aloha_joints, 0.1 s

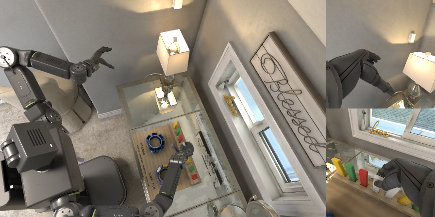R joints 87 31 -110 74 -112 25 -103, 672 -87 875, 4 50 -87, 100 -9 0, 8, tips 13 29 104, 20 50 105, 6 49 105, -8 33 53, -17 33 47. L joints 25 118 -7 140 -131 75 -37, 444 406 1200, 78 2 -62, -21 -94 -29, 81, tips 13 10 103, 18 -89 104, 3 -90 105, -11 -90 102, -24 -88 86. Torso joints 692. Base. Camera 364 -286 2045, 22 36 -91, 91 -41 6
[0.435, 2.068, -0.127, 2.438, -2.283, 1.316, -0.641, 1.00, 0.013, 0.010, 0.103, 0.018, -0.089, 0.104, 0.003, -0.090, 0.105, -0.011, -0.090, 0.102, -0.024, -0.088, 0.086, 1.521, 0.534, -1.927, 1.293, -1.955, 0.437, -1.790, 0.09, 0.013, 0.029, 0.104, 0.020, 0.050, 0.105, 0.006, 0.049, 0.105, -0.008, 0.033, 0.053, -0.017, 0.033, 0.047, 0.692, 0.000, 0.000, 0.000]

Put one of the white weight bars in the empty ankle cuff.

[0.435, 2.067, -0.129, 2.439, -2.286, 1.316, -0.639, 1.00, 0.013, 0.010, 0.103, 0.018, -0.089, 0.104, 0.003, -0.090, 0.105, -0.011, -0.090, 0.102, -0.024, -0.088, 0.086, 1.545, 0.543, -1.931, 1.313, -1.941, 0.449, -1.790, 0.00, 0.014, 0.043, 0.100, 0.019, 0.044, 0.103, 0.005, 0.043, 0.103, -0.008, 0.033, 0.051, -0.017, 0.033, 0.045, 0.693, 0.000, 0.000, 0.000]
